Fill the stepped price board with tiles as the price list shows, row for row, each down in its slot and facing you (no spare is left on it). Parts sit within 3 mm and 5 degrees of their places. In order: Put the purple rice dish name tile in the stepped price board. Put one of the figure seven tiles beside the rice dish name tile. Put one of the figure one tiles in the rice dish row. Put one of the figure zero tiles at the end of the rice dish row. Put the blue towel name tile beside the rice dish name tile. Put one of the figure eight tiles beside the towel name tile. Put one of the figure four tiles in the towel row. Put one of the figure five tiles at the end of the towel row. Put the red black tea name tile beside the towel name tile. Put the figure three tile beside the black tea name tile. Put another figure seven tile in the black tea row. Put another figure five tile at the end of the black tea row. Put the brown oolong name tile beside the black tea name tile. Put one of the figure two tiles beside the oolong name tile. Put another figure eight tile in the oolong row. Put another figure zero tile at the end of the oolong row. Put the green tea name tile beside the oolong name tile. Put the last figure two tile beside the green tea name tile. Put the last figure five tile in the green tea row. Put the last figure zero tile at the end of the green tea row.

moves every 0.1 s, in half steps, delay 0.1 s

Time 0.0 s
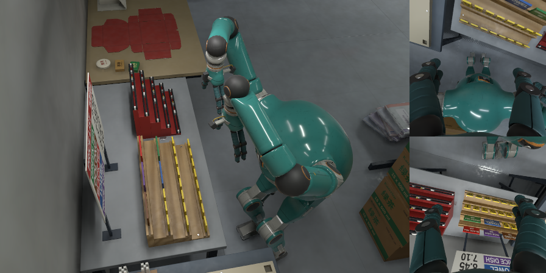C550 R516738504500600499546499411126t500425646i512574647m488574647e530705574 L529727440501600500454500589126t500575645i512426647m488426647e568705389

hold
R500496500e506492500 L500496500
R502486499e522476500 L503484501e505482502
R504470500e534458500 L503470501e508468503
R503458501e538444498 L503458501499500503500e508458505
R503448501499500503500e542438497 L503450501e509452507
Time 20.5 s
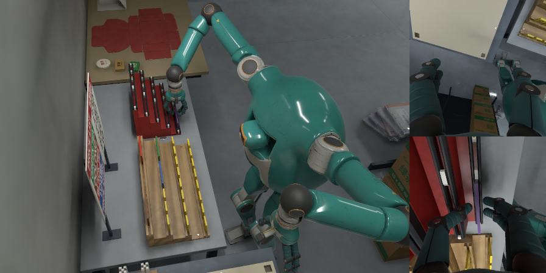C550 R478804550500600500598500519019t500482645i512517646m488517646e517703598 L558732353501600500457500590126t500575645i512426647m488426647e628695351

R505448447
R507460422
R508474403
R511484393
R513490388498500501500
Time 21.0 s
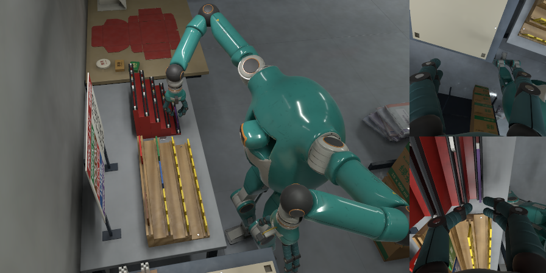C550 R480793531500600500598500520019t500482645i512517646m488517646e506707592 L558732353501600500457500590126t500575645i512426647m488426647e628695351

R517492388e424528435
R520494390
R522496389
R524502390
R527504391
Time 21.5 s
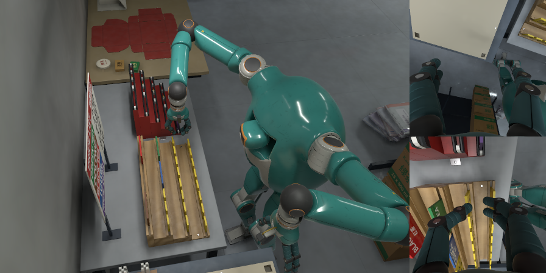C550 R484792504500600500598500520019t500482645i512517646m488517646e489714576 L558732353501600500457500590126t500575645i512426647m488426647e628696351

R530506392e449524395
R532506394498500501500
R534508393
R537512396
R540514397
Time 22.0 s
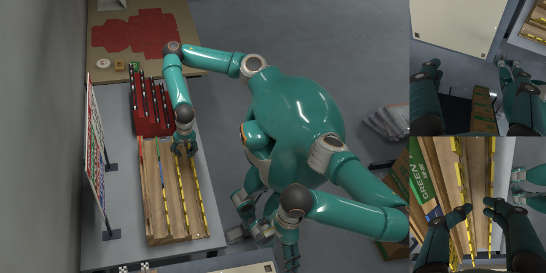C550 R492793475500600500598500520019t500482645i512517646m488517646e476721547 L558732353501600500457500590126t500575645i512426647m488426647e628695351

R541516399
R542518398e505518389
R542520403
R537524417
R530526437
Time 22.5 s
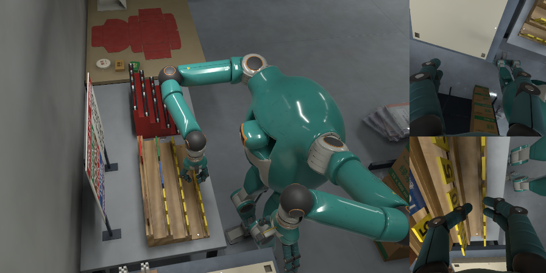C550 R503798448500600500598500520019t500482645i512517646m488517646e476728516 L558732353501600500457500590126t500575645i512426647m488426647e628695351

R517522466
R506518487
R501512497
R500506500
hold
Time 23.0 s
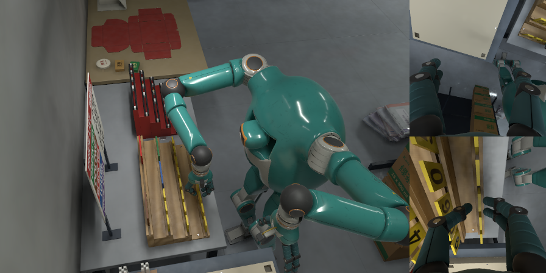C550 R507803439500600500598500520019t500482645i512517646m488517646e478732507 L558732353501600500457500590126t500575645i512426647m488426647e628695351

hold
hold
R503514501
R506528500t500504500i500497500m500496500
R506530500t500505500i500496500m500495500
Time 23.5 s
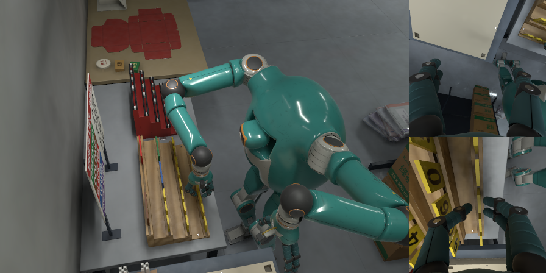C550 R507805439500600500598500520019t500482645i512517646m488517646e478733507 L558732353500600500457500590126t500575645i512426647m488426647e628695351

R502522499i500496500
R500514500t500505500i500496500m500495500
Rt500505500i500496500m500495500
Rt500505500i500496500m500495500
R500500500t500505500i500496500m500495500
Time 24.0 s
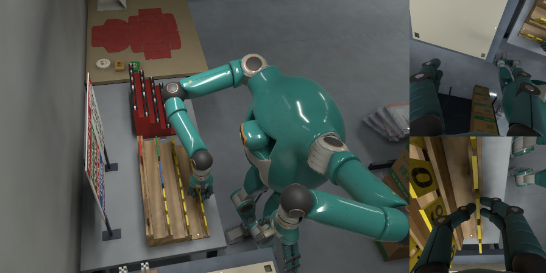C550 R508810439500600500598500520004t500489646i512511646m488510647e479736506 L558732353501600500457500590126t500575645i512426647m488426647e628695351

Rt500499500i500495500m500500499
Rt500506497i500496498m500495497
R500498500t500513493i500492496m500490495
R500484500t500518491i500490495m500487495
R500464500i500489495m500487495
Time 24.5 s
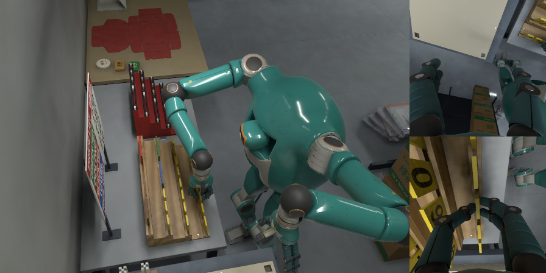C550 R508809439500600500598500520001t500491645i512509646m488509646e479736506 L558732353501600500457500590126t500575645i512426647m488426647e628695351

R500436500
R501418502
R495420508
R491436521
R479456545
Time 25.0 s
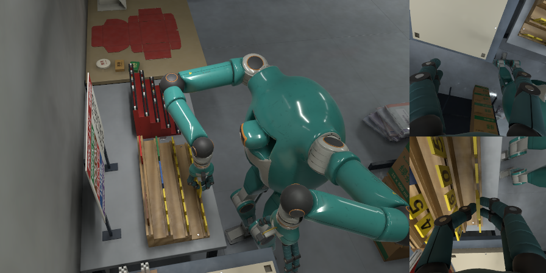C550 R507790441500600500598500520001t500491645i512509646m488509646e477724509 L558732353500600500457500590126t500575645i512426647m488426647e628695351

R468472568
R458488587e485482596
R455500596e491484606
R458504602
R458504602
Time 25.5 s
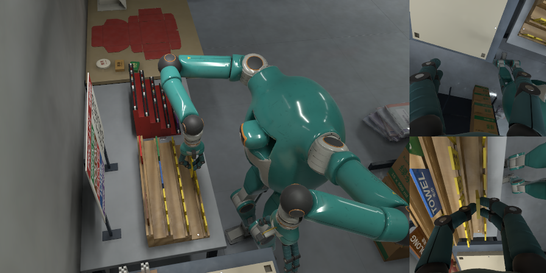C550 R497787464500600500598500520001t500491645i512509646m488509646e475720535 L558732353500600500457500590126t500575645i512426647m488426647e628695351

R458504604
R461504605
R465504605
R467504605
R470504606
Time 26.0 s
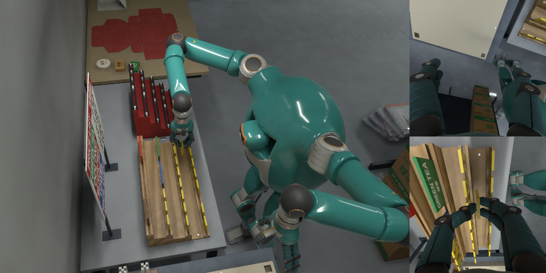C550 R487788492500600499598500520001t500491645i512509646m488509646e483717566 L558732353500600500457500590126t500575645i512426647m488426647e628695351

R470504608502500499500e561470597
R472504607e566462584
R476504605
R479502607
R482504610502500499500
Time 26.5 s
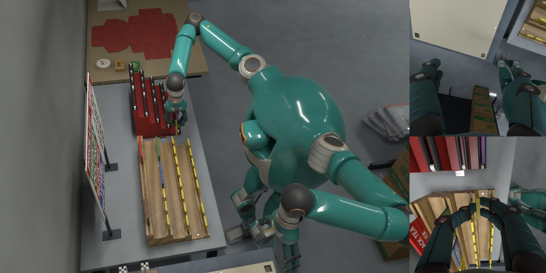C550 R480789521500600499598500520001t500491645i512509646m488509646e502708589 L558732353501600500457500590126t500575645i512426647m488426647e628695351

R482502610
R483502607
R486504608502500499500
R489504611
R492504608
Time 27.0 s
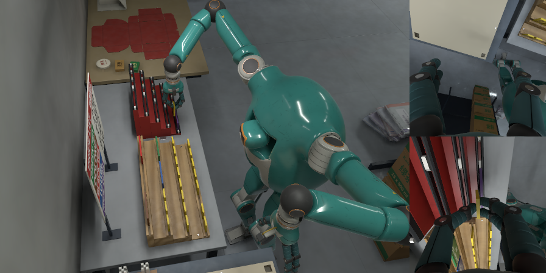C550 R476790550500600500598500519001t500491645i512509646m488509646e522699600 L558732353501600500457500590126t500575645i512426647m488426647e628695351

R492508604500500500500
R494520586
R496534562
R496548536
R497552514
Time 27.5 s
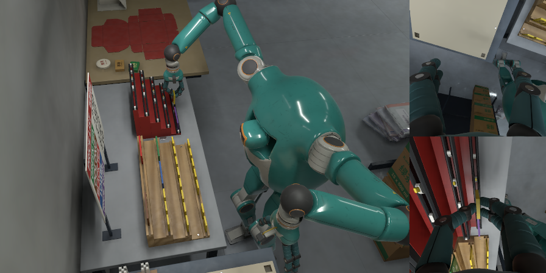C550 R474795570500600500598500519001t500491645i512509646m488509646e529695601 L558732353500600500457500590126t500575645i512426647m488426647e628695351

R500542504
R501524502
R500510500
R499504498 L500500500
hold
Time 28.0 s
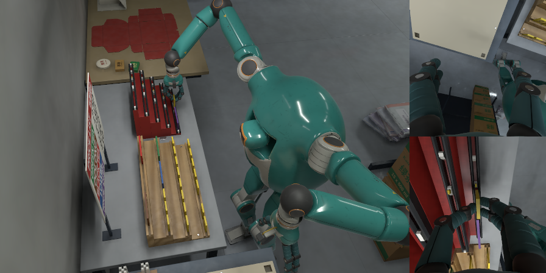C550 R474803571500600500598500519001t500491645i512509646m488509646e525698601 L558732353500600500457500590126t500575645i512426647m488426647e628695351

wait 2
R500500500
R500504500500498500500t500515492i500488494
R499510503500496500500
R499512503
R500512500
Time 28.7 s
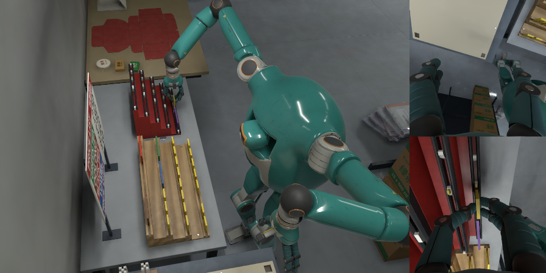C550 R474805571500600500598500521000t500491645i512509646m488509646e524699600 L558732353501600500457500590126t500575645i512426647m488426647e628695351

R500512500
R498512501
R498510501
R497510499
R497512499
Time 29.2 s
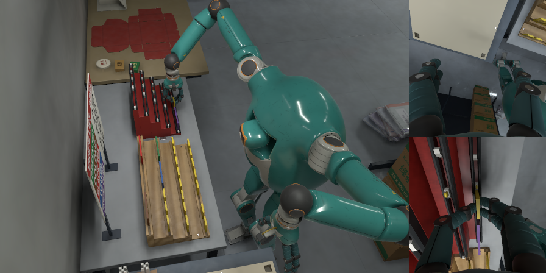C550 R474807571500600500598500521000t500491645i512509646m488509646e523700600 L558732353501600500457500590126t500575645i512426647m488426647e628695351

R497512499
hold
R500504500
hold
hold
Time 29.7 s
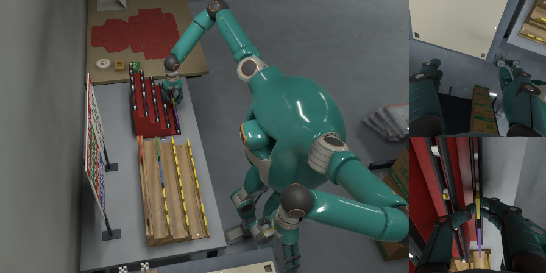C550 R473809571500600500598500521000t500491645i512509646m488509646e521701600 L558732353500600500457500590126t500575645i512426647m488426647e628695351

R500500500
hold
hold
hold
R500500500
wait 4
Rt500508496i500493497m500493497
Rt500501500i500499500m500499500
Rt500499500i500501500m500501500
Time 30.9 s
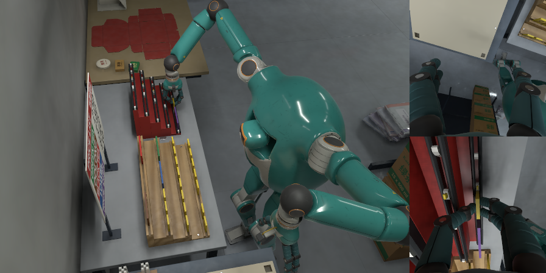C550 R473809571500600500598500521001t500491645i512509646m488509646e521701600 L558732353500600500457500590126t500575645i512426647m488426647e628695351

Rt500498500i500503500m500503500
Rt500497500i500504500m500504500
Rt500494500i500506500m500507500
Rt500494500
Rt500495500
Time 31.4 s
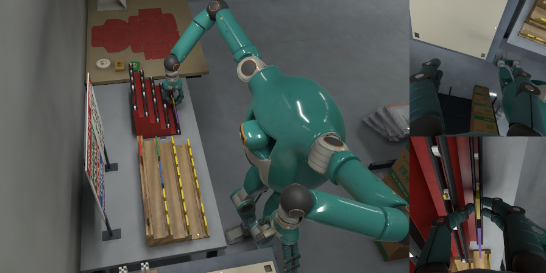C550 R473809571500600500598500521012t500485645i512515646m488515647e521701600 L558732353501600500457500590126t500575645i512426647m488426647e628695351

hold
hold
hold
hold
R500486500
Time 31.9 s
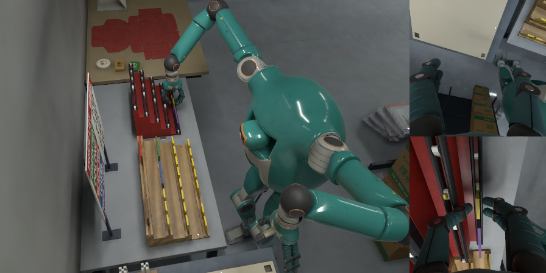C550 R473809571500600500598500521018t500482645i512517646m488517647e521701600 L558732353501600500457500590126t500575645i512426647m488426647e628695351

R501468497
R501448491
R500436478
R501442457
R504458437
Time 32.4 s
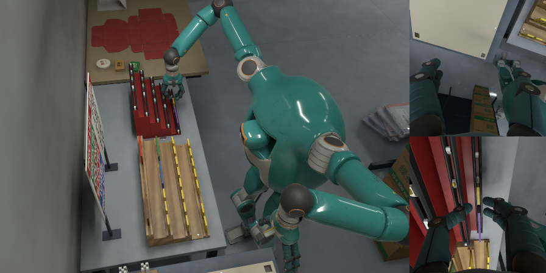C550 R474796566500600500598500521018t500482645i512517646m488517647e526696601 L558732353500600500457500590126t500575645i512426647m488426647e628695351

R503480413
R502494399
R503502390
R504504387
R505504389
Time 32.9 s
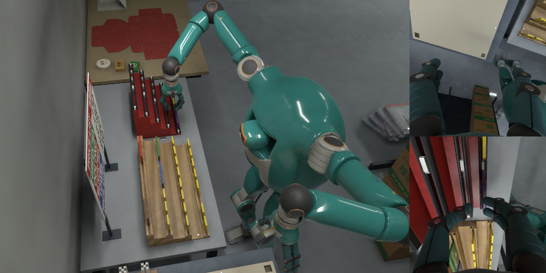C550 R475794539500600500598500521018t500482645i512517646m488517647e512705596 L558732353501600500457500590126t500575645i512426647m488426647e628695351

R505504389498502501500e423546450
R504506392e424542441
R504506392e426540434
R504506404
R503504424
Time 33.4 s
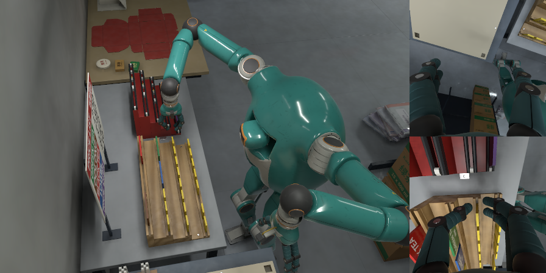C550 R476795511500600500598500521018t500482645i512517646m488517647e493716581 L558732353501600500457500590126t500575645i512426647m488426647e628696351

R503506452
R501508476
R502508493
hold
R500502500
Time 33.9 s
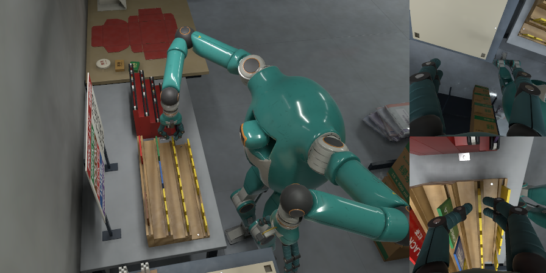C550 R476796504500600500598500521018t500482645i512517646m488517647e488719576 L558732353500600500457500590126t500575645i512426647m488426647e628696351

hold
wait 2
R504514499500502500500
R507528497t500504500i500497500m500496500
R506530498500502500500t500505500i500496500m500495500
R502522499m500495500
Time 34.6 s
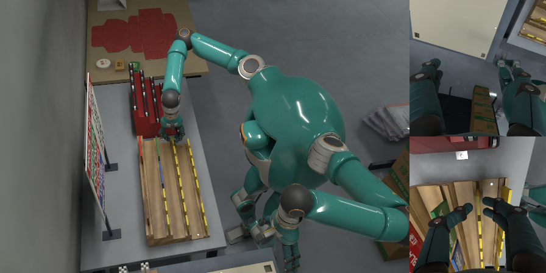C550 R477800503500600500598500520015t500483645i512516646m488516647e488721575 L558732353501600500457500590126t500575645i512426647m488426647e628696351

R500512500t500505500i500496500m500495500
Rt500505500i500496500m500495500
Rt500505500i500496500m500495500
Rt500505500i500496500m500494500
Rt500501499i500501500m500498499
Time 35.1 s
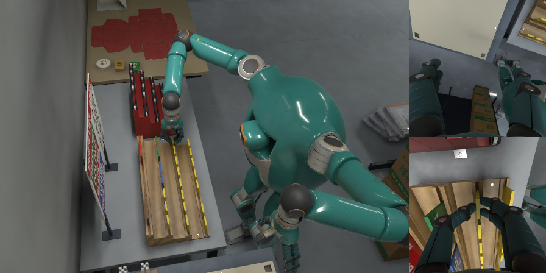C550 R477802503500600500598500519003t500490646i512511647m488510648e487723575 L558732353500600500457500590126t500575645i512426647m488426647e628696351

Rt500507497i500496498m500494497
Rt500513493i500491496m500490495
R500486500t500517491i500488494m500486493
R501470502i500488495
R499454509
R498448522
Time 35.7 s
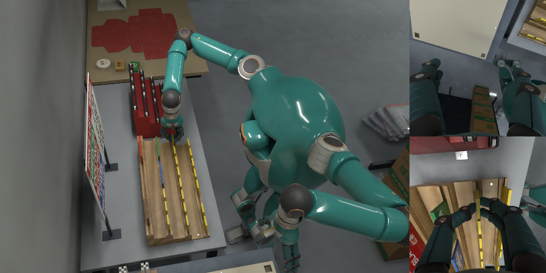C550 R477797504500600500598500519001t500491645i512510646m488509646e489720576 L558732353501600500457500590126t500575645i512426647m488426647e628696351

R494454547
R496468572
R494482590
R493492599
R492496604
